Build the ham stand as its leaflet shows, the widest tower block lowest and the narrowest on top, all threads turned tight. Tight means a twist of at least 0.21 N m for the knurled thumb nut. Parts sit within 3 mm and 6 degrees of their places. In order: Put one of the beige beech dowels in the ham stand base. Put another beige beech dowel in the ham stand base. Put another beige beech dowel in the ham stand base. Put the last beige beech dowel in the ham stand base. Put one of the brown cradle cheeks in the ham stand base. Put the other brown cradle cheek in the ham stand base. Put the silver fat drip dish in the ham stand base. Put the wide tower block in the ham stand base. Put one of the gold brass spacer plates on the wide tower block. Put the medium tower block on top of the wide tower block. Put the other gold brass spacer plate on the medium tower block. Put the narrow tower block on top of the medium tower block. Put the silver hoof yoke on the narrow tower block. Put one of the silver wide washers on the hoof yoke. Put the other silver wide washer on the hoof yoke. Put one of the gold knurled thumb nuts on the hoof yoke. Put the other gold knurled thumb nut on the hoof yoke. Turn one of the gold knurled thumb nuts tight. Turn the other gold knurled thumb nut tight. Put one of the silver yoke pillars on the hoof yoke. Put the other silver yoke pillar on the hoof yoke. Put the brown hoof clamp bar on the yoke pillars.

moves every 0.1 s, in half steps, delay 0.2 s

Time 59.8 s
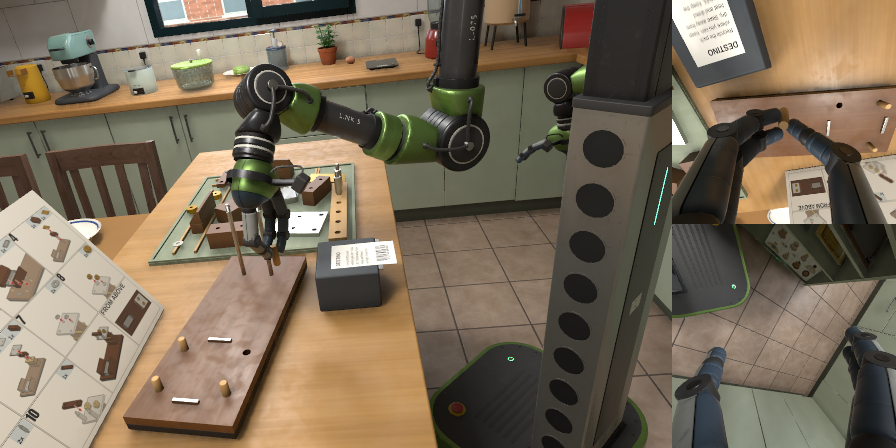C529 R623634539475591534446458573126t500425646i512574647m488574647e675542469 L461596408501600502470502405003t500511645i512489646m488493645e543572452

L447576390495450502500t500496499i500506498
L462578426496466500500m500501500
L478568457497478501500
L491548479
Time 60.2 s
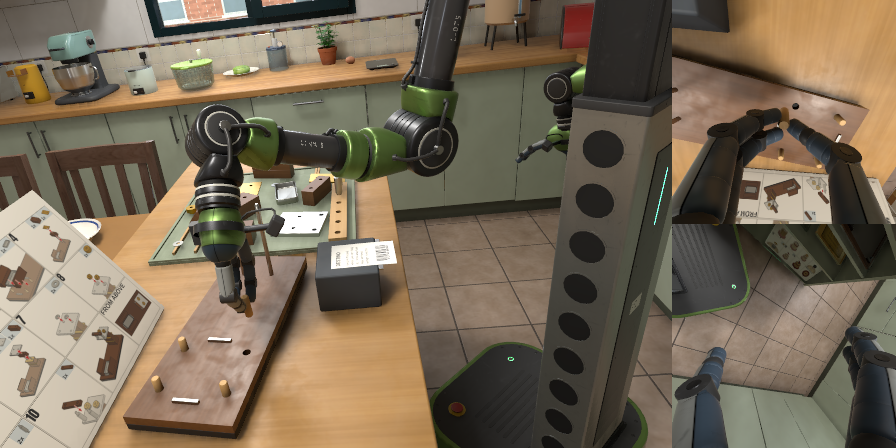C529 R623634538475591534446458573126t500425646i512574647m488574647e675542469 L451605389500600501501501400003t500511645i512489646m488493645e528569444

Lt500498499i500505498m500499500
Lt500499500i500504499
Lm500498501
Li500503499
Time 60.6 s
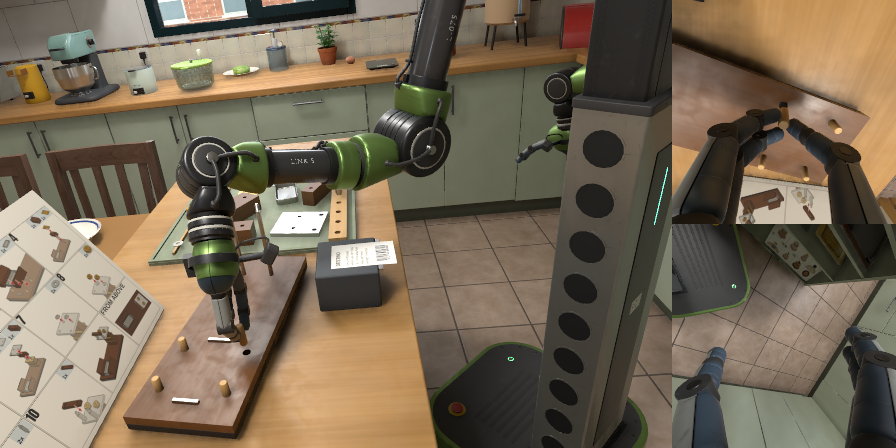C529 R623634538475591534446458573126t500425646i512574647m488574647e675542469 L449613385500600500508500400003t500511645i512489646m488493645e524568441

hold
Lt500499499i500502499m500499500
L503502504497502505500m500499500
L502506505495502509500
